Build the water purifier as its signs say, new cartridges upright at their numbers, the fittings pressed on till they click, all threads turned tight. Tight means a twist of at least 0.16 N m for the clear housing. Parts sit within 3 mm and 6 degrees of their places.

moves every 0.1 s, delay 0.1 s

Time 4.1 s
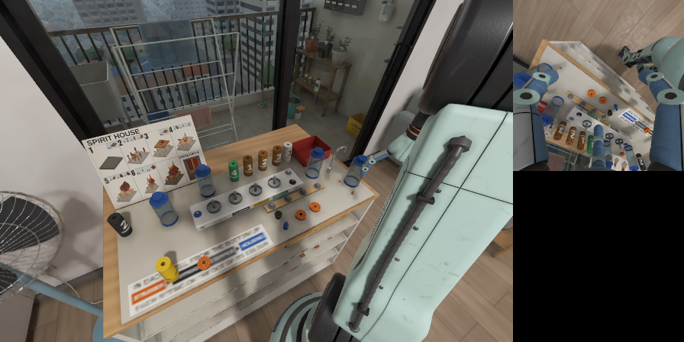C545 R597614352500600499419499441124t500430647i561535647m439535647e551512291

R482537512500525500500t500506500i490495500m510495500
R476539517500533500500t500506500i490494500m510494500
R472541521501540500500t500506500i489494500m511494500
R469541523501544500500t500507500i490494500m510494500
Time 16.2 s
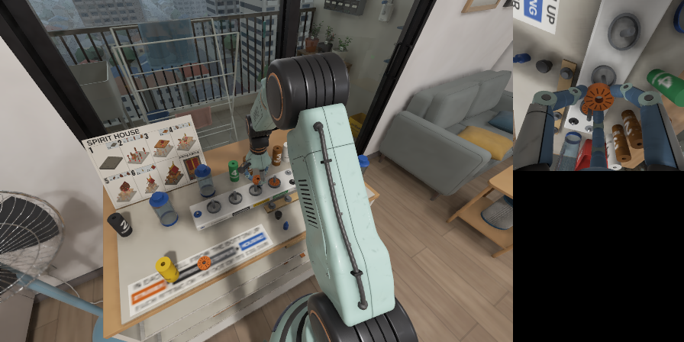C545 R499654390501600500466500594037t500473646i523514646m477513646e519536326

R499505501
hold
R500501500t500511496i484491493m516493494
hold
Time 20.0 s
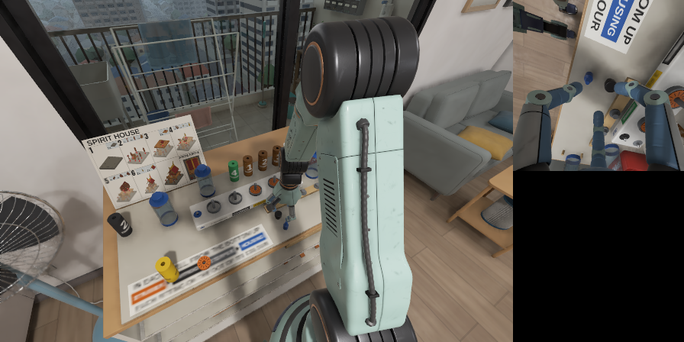C545 R527661354499600501466499594054t500465647i531518646m470518646e531522313

R505509494
R501506499
R500503500
hold
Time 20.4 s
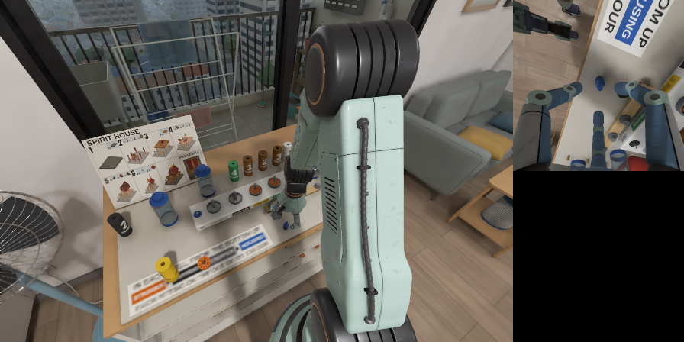C545 R529665351500600500466500594054t500465647i531518646m470518646e531524314

hold
hold
R500510501t500506500i496498501m503498501
R500520502
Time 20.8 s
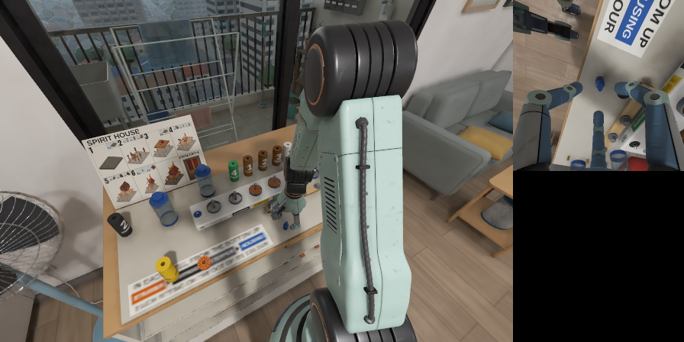C545 R529666352500600500466500594053t500466647i530517646m470517646e531525316

R499524502t500506499i496498500m504498500
R499523501t500504500i495497500m505497500
R500520500t500503499i496498499m504498499
R500515500t500507498i491495497m509495497
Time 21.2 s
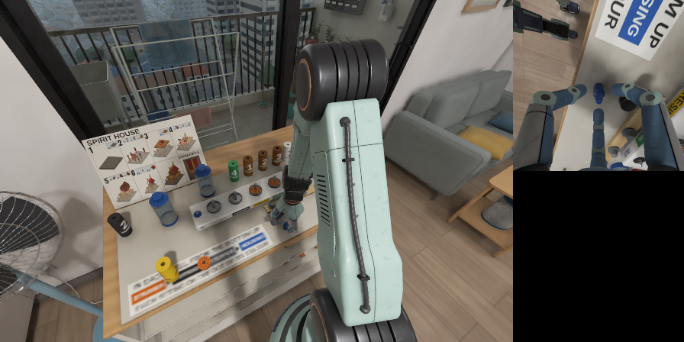C545 R529675352500600500466500594042t500472647i525515647m475515647e530530322

R500508500t500503499i497498499m503498499
Rt500506498i493496497m507496497
R500500500t500497502i503502502m497501502
Rt500496502m497502502
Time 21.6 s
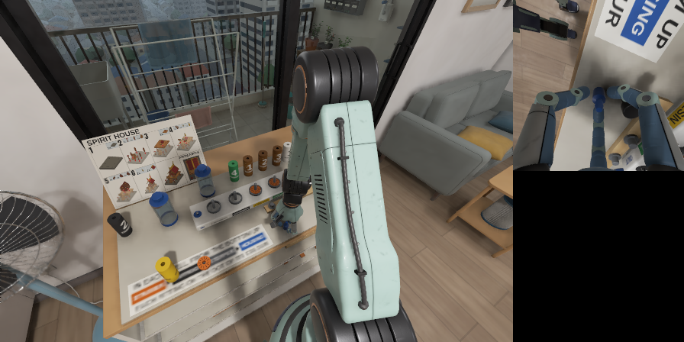C545 R529678352500600500466500594028t500478645i519511644m481511644e530533326

Rt500502501i500500502m500500502
Rt500505500i497498500m503498500
Ri496497500m504498500
Rt500505500i496497500m504498500
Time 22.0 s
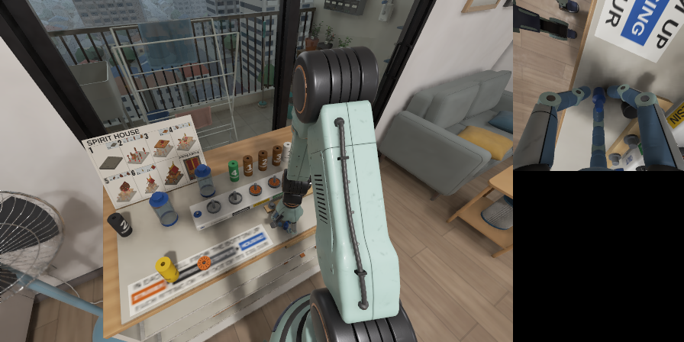C545 R529678352500600500466500594027t500479646i519511646m481511646e530533326

Rt500505500i496498500m504498500
Rt500505500i496498500m504498500
Rt500505500i496498500m504497500
Rt500503500i498499500m504497500
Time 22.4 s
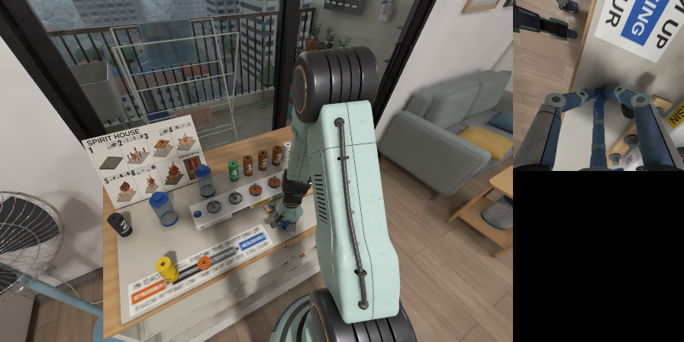C545 R529678352500600500466500594018t500484647i515509647m485509647e530533326

Rt500499500i500499500m504497500
Rt500505498i494495497m506497497
Rt500509496i488493494m510495494
Rt500511495i487493493m510495494
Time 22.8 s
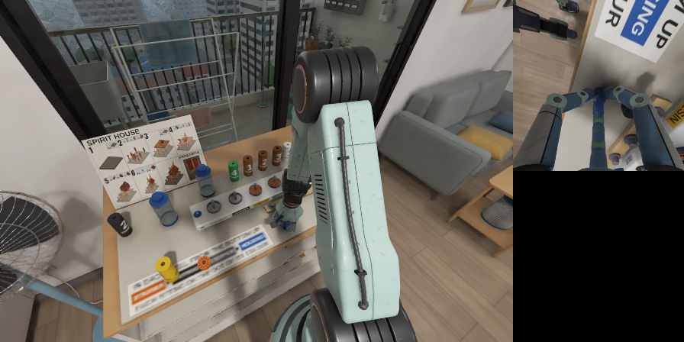C545 R529678352500600500466500594015t500485647i515508647m487508646e530533326

Rm510494494
hold
R500498499
R500488499
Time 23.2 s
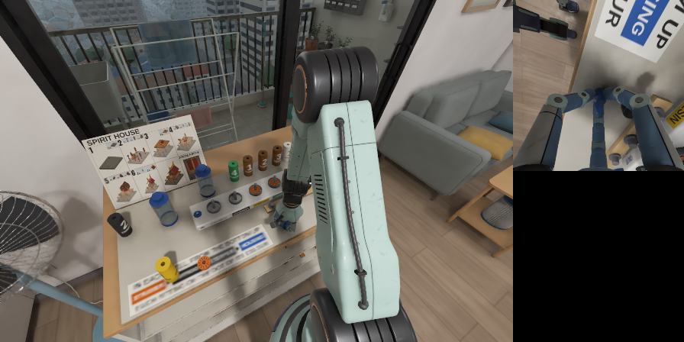C545 R529678352500600500466500594015t500486646i514509647m487508646e530533325

R498477500
R490471501500498500500
R479472502500496500500
R464474505500494500500
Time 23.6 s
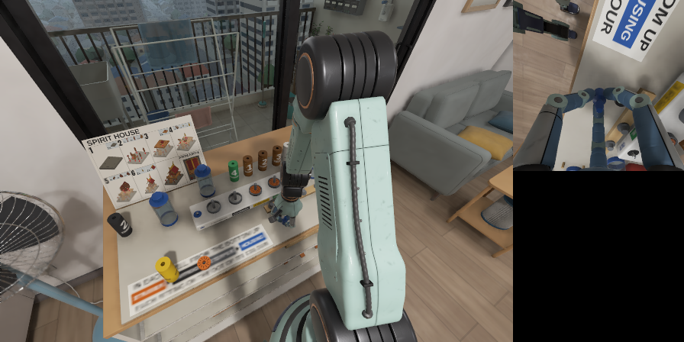C545 R524667352500600501463499593015t500486646i514509647m487508646e528525316

R451477507499492500500
R442481507499490500500i488492493m511494494
R437483508500489501500t500511494i486491492m512493493
R436486508500489501500t500512494i485490491m514492492
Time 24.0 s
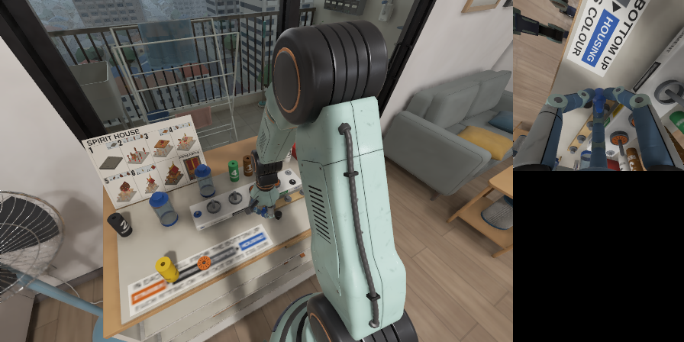C545 R500658355500600500450500587014t500486646i514508646m487508646e519523310

R436490508500489501500t500513493i484490490m515492491
R435493508500489501500
R435495508500489501500
R435498508500489501500
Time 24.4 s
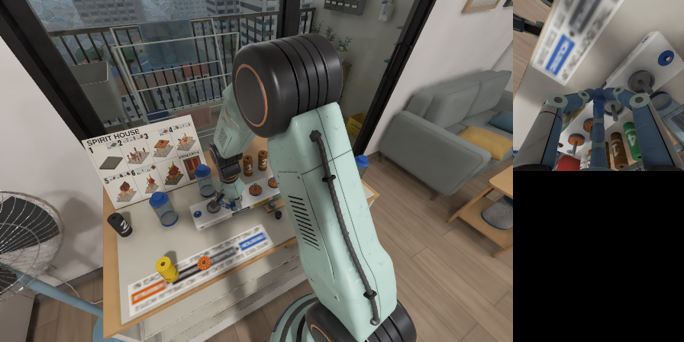C545 R472654357500600500437500577014t500486646i514508646m487508646e507528310

R437502507500489501500
R444507507500490501500
R454511506500492501500
R469514504500494501500
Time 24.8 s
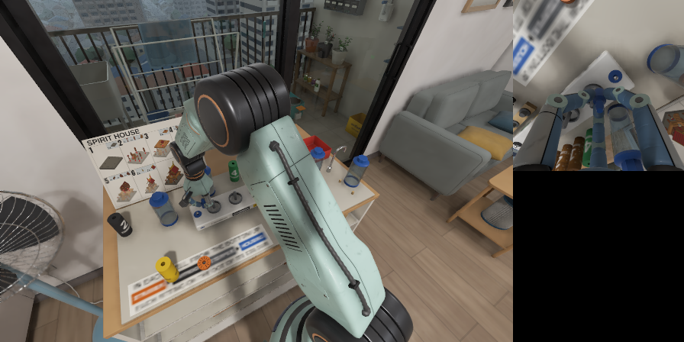C545 R447656360500600500426500567014t500486646i514508646m487508646e494538313

R482515502500496501500
R491514501t500510495i486491492m512493493
R498511501t500508496i489493494m509494495
R500506500
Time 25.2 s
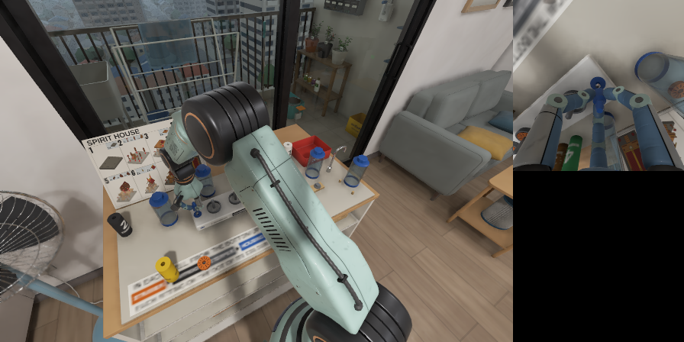C545 R442662360500600500424500564014t500486646i514508646m487508646e490543315

R501502500
hold
hold
R501504498499500500500
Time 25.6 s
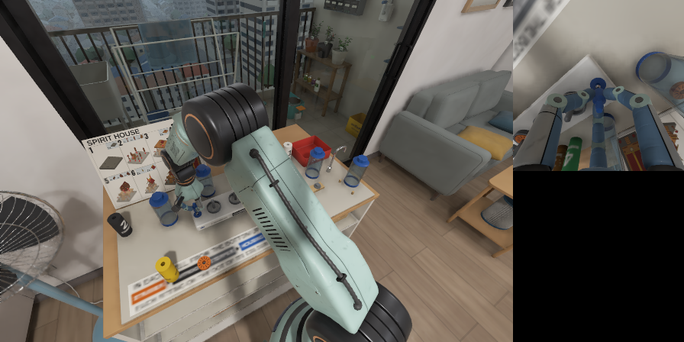C545 R442663360500600500424500565015t500486646i514508646m487507646e490543315

R502508497498500500500
R502509498
R501508500
R500508500
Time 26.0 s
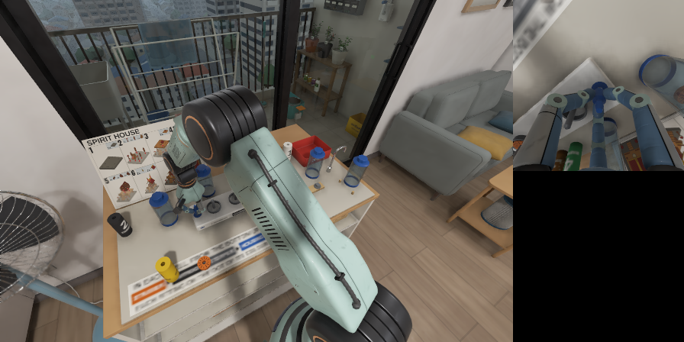C545 R443666359500600498424501565015t500486646i514508646m487507646e489545316

R500506500
R500503500
Rt500510495i488492493m512494494
Rt500512494i486491492m513493492
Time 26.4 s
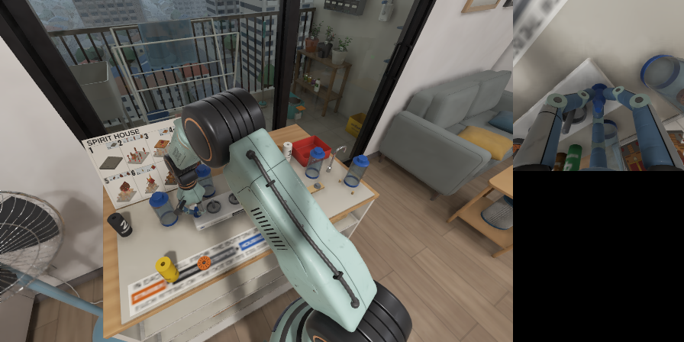C545 R443667359500600498424501565014t500486646i514508646m487507646e489546317

Rt500513493i485490491m515492491
R500503500t500516491i480488487m519490488
R500507500t500527483i468481475m531483476
R500512500t500533476i461477463m538478464
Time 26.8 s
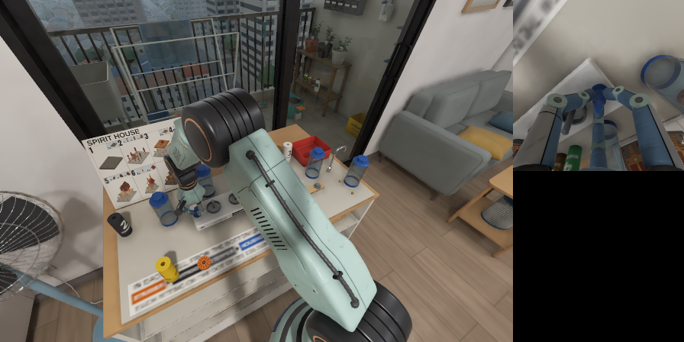C545 R443668359500600498424501565013t500487645i514508646m488507645e488546317

R500515500i461477463
R500516500
R501514500i462479464
R501512499i461479463m538478464
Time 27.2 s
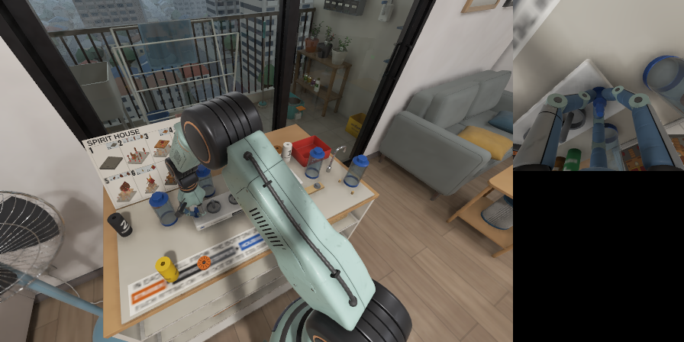C545 R442671360499600499424500565011t500488644i513507645m488508644e487548318

R501508500
R500504500
R500501500
R501500500
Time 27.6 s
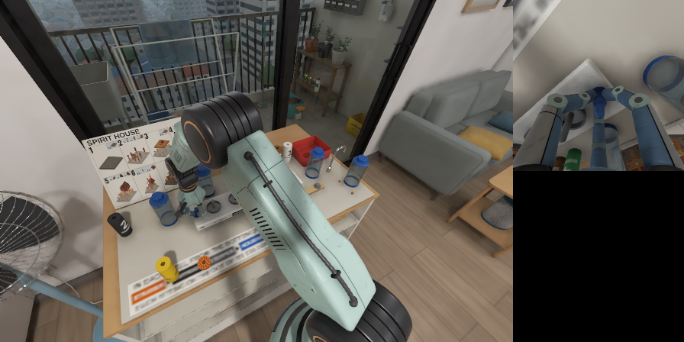C545 R443670359500600498424501565011t500488644i513507645m488508645e488547317

hold
R500500500
hold
Rt500529479i463479466m536478467
Rt500525484i468482474m531481475
R501499500t500523486i470483477m529483478
R501498500
Rt500525484i468482474m531482475
R500498499t500528481i465480469m534480470
Rt500531478i462478464m537478465
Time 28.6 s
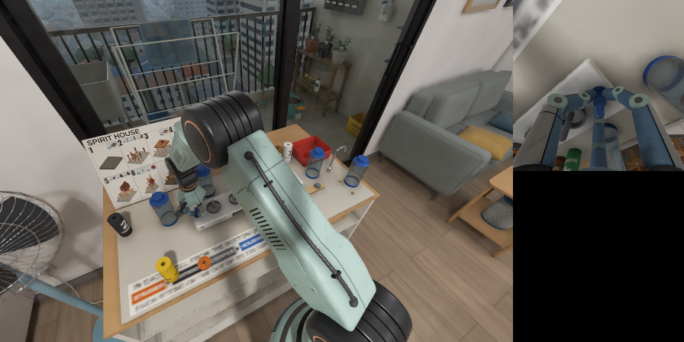C545 R443670359500600498424501565012t500488645i513507645m488508645e488547317

Rt500532477i461477462m538477463
Rt500525484i468481474m531481474
R501498500t500509496i488493494m512493494
R501499500t500499500i501500500m499500500
Rt500497500i502501500m498502500
R500499499t500495499i503502499m496502499
R500499500t500481500i514508500m485508500
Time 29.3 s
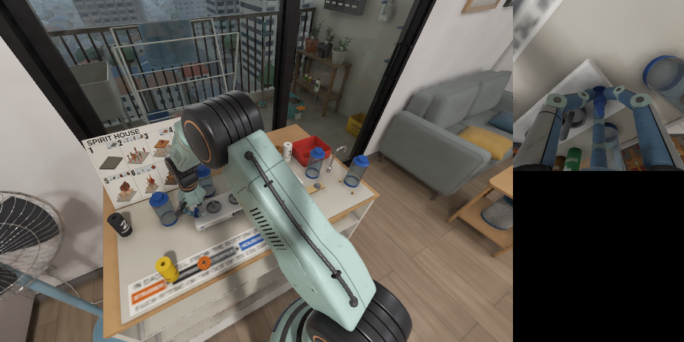C545 R443670359500600498424501565018t500485645i516509646m485510646e488547317

R500496500t500477501i521512500m477512500
R500488500i516509501m483509501
R500479500i508504500m492504501
R500472500
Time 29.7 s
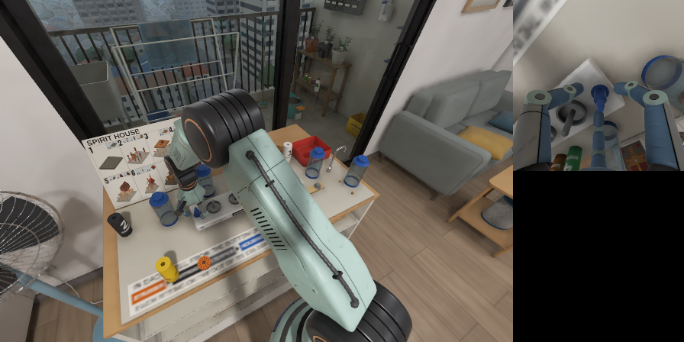C545 R443666359500600498424501565061t500463646i533519647m466520646e490544316

R499469500
R499468500
R498467500
R490467500
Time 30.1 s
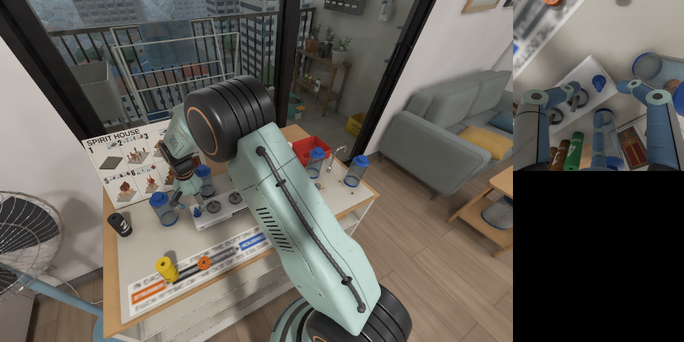C545 R442652359500600498424501565062t500461646i534519646m466520647e494537311

R479468500
R466470500501500500500
R459472500
R466474500501500500500
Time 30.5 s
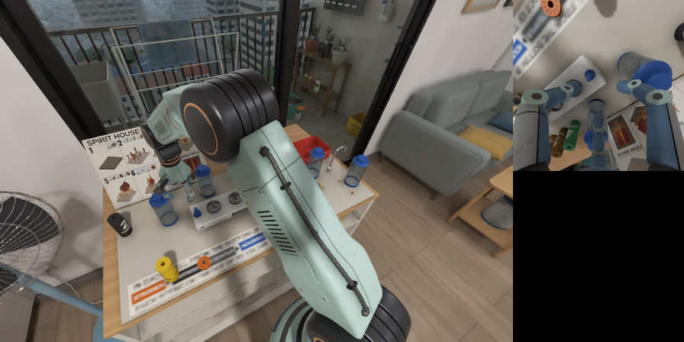C545 R432638359500600499424500565062t500461646i534519646m466520647e490538309

R478478501
R491483500
R498488500500500500500
R500494500
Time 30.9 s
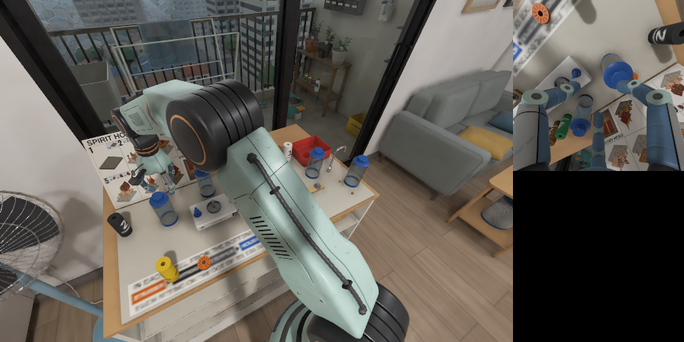C545 R424629359500600500424500565062t500461646i534519646m466520647e488539308

hold
hold
B504500500
B517498500
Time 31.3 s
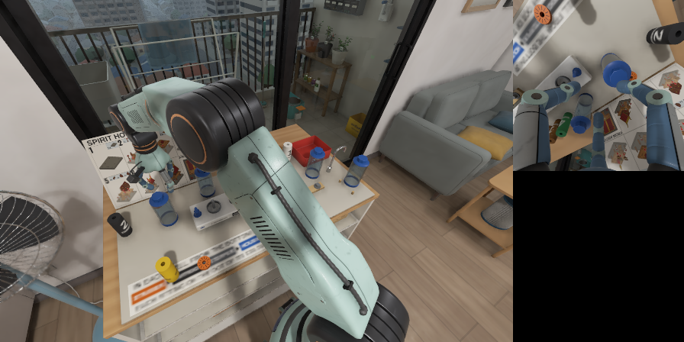C545 R423628359500600500424500565062t500461646i534519646m466520647e488539308

B532496499
B543495499
B544495499
B535496499
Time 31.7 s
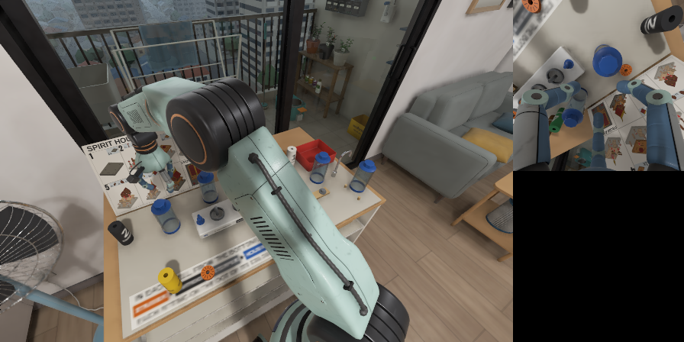C545 R424628359500600500424500565062t500461646i534519646m466520647e487538309

B519498500
hold
hold
hold
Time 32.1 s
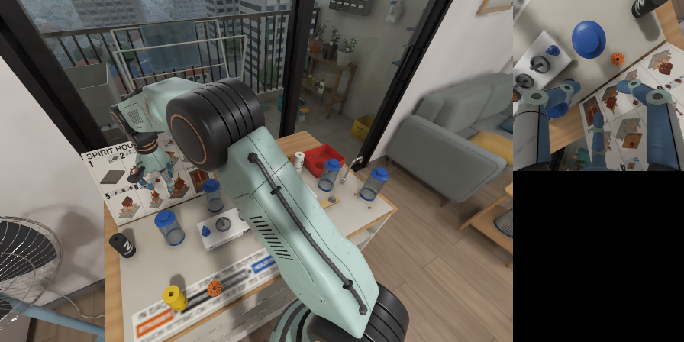C545 R424629359500600500424500565062t500461646i534519646m466520647e489539308

hold
hold
hold
hold
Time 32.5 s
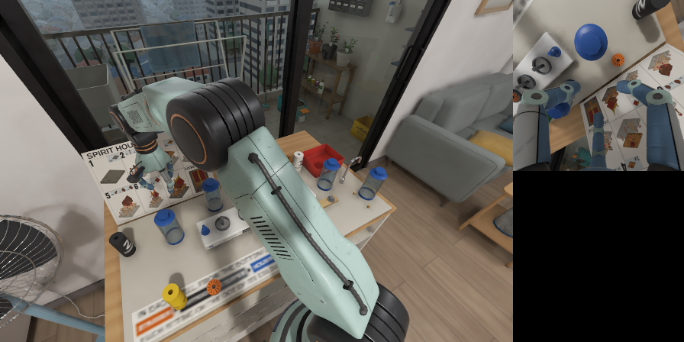C545 R424628359500600500424500565062t500461646i534519646m466520647e489539308

R494507500500506500500
R486515501500514500500
R477521501500523500500
R470524500500529500500
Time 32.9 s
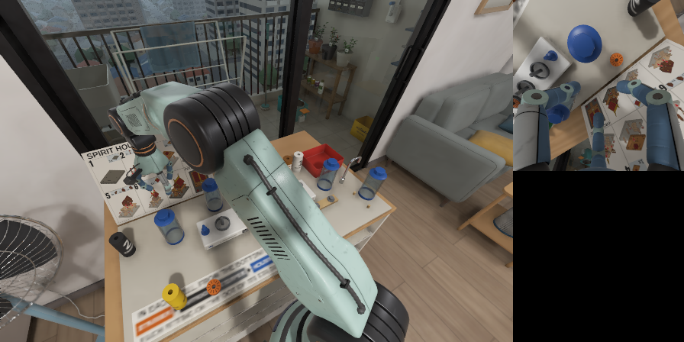C545 R419633359500600500434500575062t500461646i534519646m466520647e484544309

R470528500500530500500
R473532500500528500500
R481535500500520501500
R488537500500512501500
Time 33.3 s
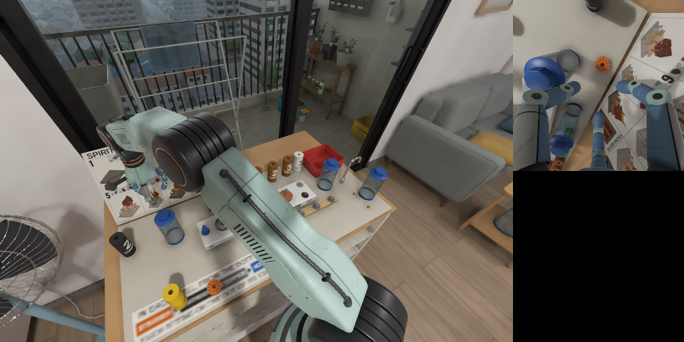C545 R407645359501600500471500596062t500461646i534519646m466520647e475559312

R494537500500506501500
R498537500
R500535500
R501532500
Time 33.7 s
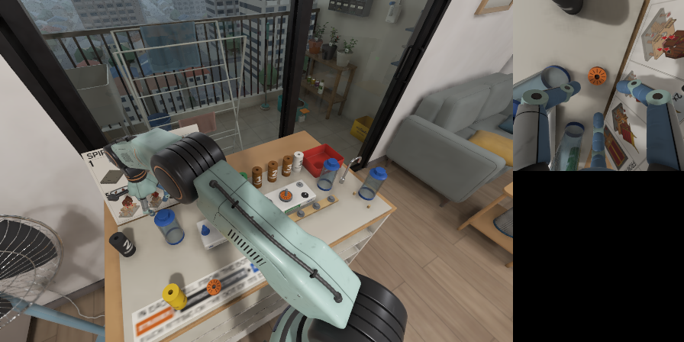C545 R405660359500600500479500598062t500461646i534519646m466520647e472566314

R501525500
R500519500
R500510500
hold
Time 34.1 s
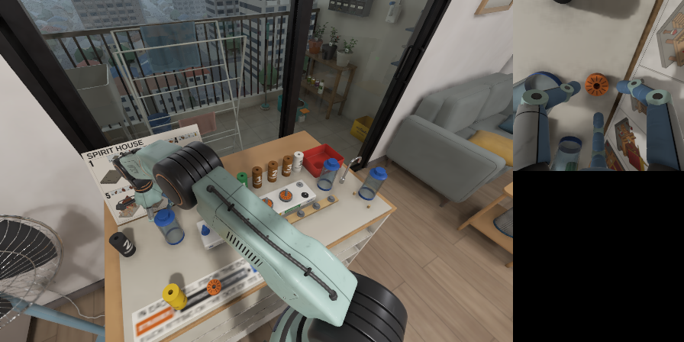C545 R405672359500600500479500598062t500461646i534519646m466520647e470572315

hold
hold
hold
R500508498
